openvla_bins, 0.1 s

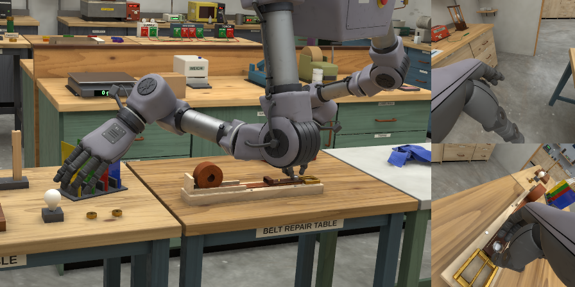R 252 89 2102, -5 96 27, -81 12 -57, 30, tips 15 24 125, 22 69 125, 5 70 125, -11 40 66, -27 38 59. L -279 62 1388, -49 76 43, 44 -21 87, 96, tips 15 12 123, 26 -105 124, 5 -106 125, -16 -106 122, -40 -102 103. Base. Camera 682, 6 -96 -26

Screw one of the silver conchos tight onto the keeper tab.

128 128 128 130 88 118 81 128 128 128 128 128 128 128 128 128 128 128 128 128 128 128 128 128 128 128 128 128 255 128 128 128 128 128 128 128 128 128 128 128 128 128 128 128 128 128 128
